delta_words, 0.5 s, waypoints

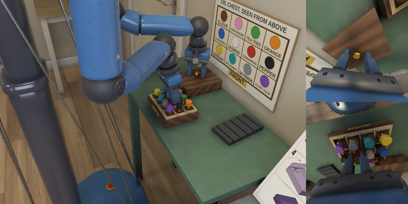R 71 583 820, 19 98 8, -38 0 93, 20. L 179 588 1013, 8 98 19, -92 0 38, 46. Base. Camera 657, -1 59 81, 100 1 0

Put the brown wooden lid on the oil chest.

R left 1 down 3 tipaway 0 open 15 L down 4 tipaway 0 close 46 B500500500
